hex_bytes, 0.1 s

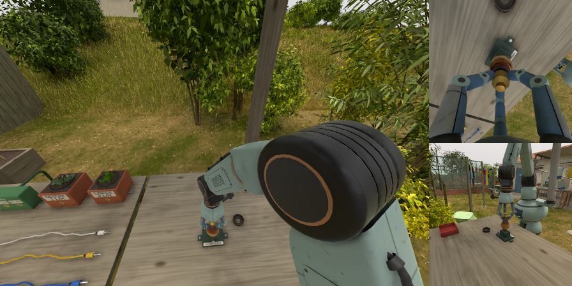R -8 632 304, 0 100 0, 7 0 -100, 25, tips 0 -21 146, 18 11 146, -18 9 146. Base. Camera 1576, 0 59 81, 100 0 0

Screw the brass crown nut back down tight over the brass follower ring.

8018028177FD8008ABED48008008008047F07FF800800800800800800
